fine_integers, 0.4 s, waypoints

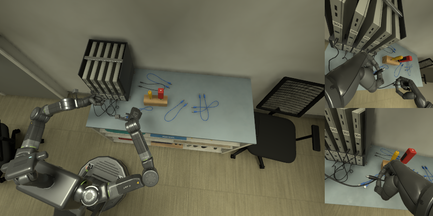R 576 -197 203, -1 39 -92, 100 2 0, 0, tips 17 36 106, 19 51 107, 7 45 63, -10 43 56, -22 41 51. L 576 -23 281, 16 -92 -35, -80 -32 50, 1, tips 18 -35 107, 19 -55 107, 7 -46 63, -11 -43 55, -22 -42 51. Base. Camera 290 -535 1354, 33 12 -93, 36 -93 1
57572,-19699,20282,-19822,-20182,-3969,0,1739,3625,10582,1928,5083,10738,683,4470,6266,-1044,4257,5580,-2199,4143,5079,57646,-2312,28101,18324,-8217,7742,68,1815,-3452,10659,1874,-5488,10749,650,-4551,6287,-1056,-4296,5546,-2217,-4207,5079,0,0,0

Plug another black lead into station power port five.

57587,-19631,20301,-19824,-20186,-3966,0,1859,4681,10012,2084,4082,10086,683,4476,6264,-1065,4281,5548,-2158,4140,5077,57659,-2248,28092,18343,-8219,7727,45,1889,-4052,10450,1973,-4872,10372,650,-4550,6295,-1076,-4315,5505,-2174,-4207,5087,-3458,7978,162
